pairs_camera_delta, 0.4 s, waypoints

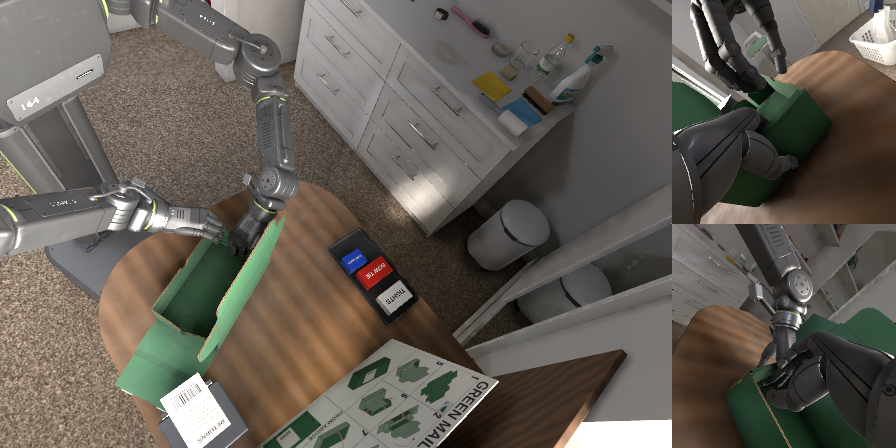R -284 14 840, 14 44 89, 98 -19 -6, 31, tips 13 18 104, 18 60 105, 3 61 106, -10 61 102, -23 63 92. L -237 57 921, -28 55 79, 52 -60 60, 3, tips 13 -28 104, 17 -45 105, 4 -43 104, -10 -41 103, -22 -40 91. Base. Camera 888, 22 -47 -86

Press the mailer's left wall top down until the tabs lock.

R: position x=+7 y=-7 z=+34 rotation rx=-0.9 ry=+4.2 rz=+4.4 grip=-1 thumb thumb_x=+0 thumb_y=+0 thumb_z=+0 index index_x=+0 index_y=+0 index_z=+0 middle middle_x=+0 middle_y=+0 middle_z=+0 ring ring_x=+0 ring_y=+0 ring_z=+0 little little_x=+0 little_y=+1 little_z=+0 | L: position x=+0 y=+0 z=+1 rotation rx=-0.1 ry=-0.1 rz=+0.0 grip=-3 thumb thumb_x=+0 thumb_y=-33 thumb_z=-17 index index_x=+0 index_y=+18 index_z=-9 middle middle_x=+0 middle_y=+13 middle_z=-8 ring ring_x=+1 ring_y=+5 ring_z=-2 little little_x=+0 little_y=+1 little_z=+0 | base forward=+0 left=+0 turn_left=+0.0
